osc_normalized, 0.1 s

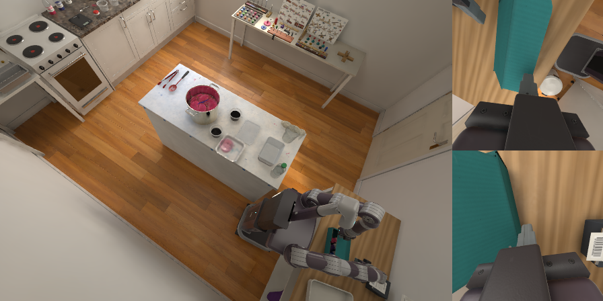R 579 3 112, -1 31 -95, 100 5 1, 0. L 380 91 207, 24 -9 -97, -96 -13 -23, 0. Base. Camera -472 -309 1635, -11 39 -91, 89 44 8

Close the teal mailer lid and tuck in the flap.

[-0.015, 0.112, -0.026, 0.000, 0.000, 0.000, 1.00, -0.002, -0.010, -0.001, -0.001, -0.002, -0.011, 1.00, 0.000, 0.000, 0.000]
